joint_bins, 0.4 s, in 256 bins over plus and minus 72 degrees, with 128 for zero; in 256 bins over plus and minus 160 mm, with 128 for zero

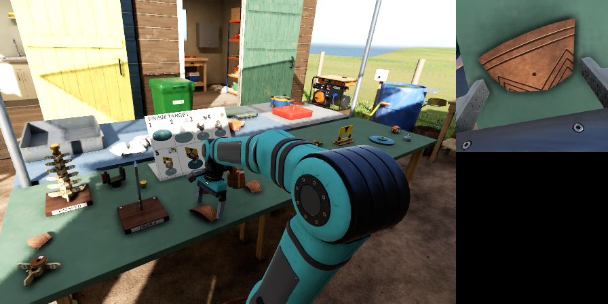R joints 24 -21 133 8 71 66, 389 -113 27, 1 14 -99, 100 -6 0, 108. Base. Camera -176 396 599, 62 -66 -41, -72 -69 3

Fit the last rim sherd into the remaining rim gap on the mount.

128 128 129 128 127 128 250 128 128 128
